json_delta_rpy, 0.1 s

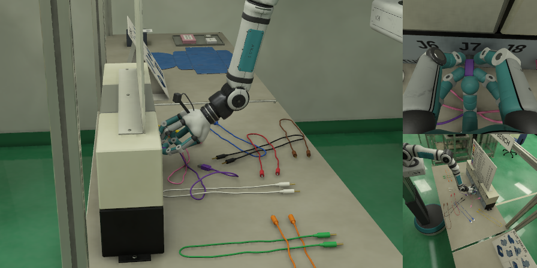R 712 -189 66, 82 4 -58, -44 -61 -66, 23, tips 0 -25 147, 23 -8 147, 6 11 144, 13 -17 93, -14 -5 145. Base. Camera 814 1445 716, -12 -93 -35, -99 13 0

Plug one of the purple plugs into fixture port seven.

{"arm": {"grip": 0.05}}
